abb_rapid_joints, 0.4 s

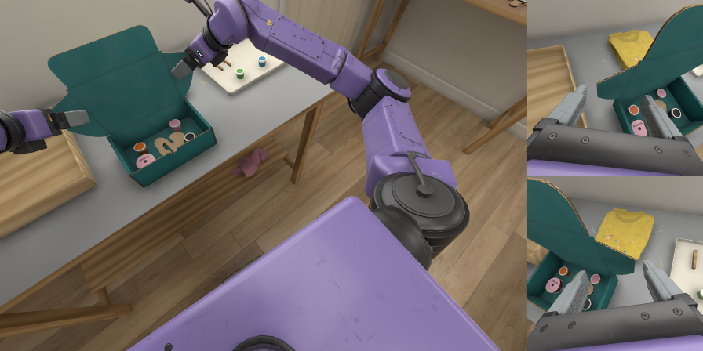R joints 73 49 122 96 55 71 -12, 655 -161 198, 62 45 -64, 59 -81 0, 86. L joints 77 53 114 109 42 73 12, 623 156 198, 70 -31 -64, -40 -92 0, 86. Torso joints 656. Base. Camera 102 -36 554, 40 -26 -88, -55 -84 0
T_ROB_R: MoveAbsJ [72.9,48.8,121.8,96.1,55.0,70.6,-12.3], vmax, fine, tool0;
T_ROB_R: g_MoveTo 85.6;
T_ROB_L: MoveAbsJ [77.4,53.0,114.5,108.5,41.6,73.5,12.2], vmax, fine, tool0;
T_ROB_L: g_MoveTo 85.8;
Set_torso [656.2];
Set_base [0.0,0.0,0.0];

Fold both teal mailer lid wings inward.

T_ROB_R: MoveAbsJ [71.8,42.1,119.3,88.4,52.9,66.3,-12.2], vmax, fine, tool0;
T_ROB_L: MoveAbsJ [75.0,46.4,112.7,100.3,38.6,69.4,12.5], vmax, fine, tool0;
Set_base [0.1,0.0,0.0];
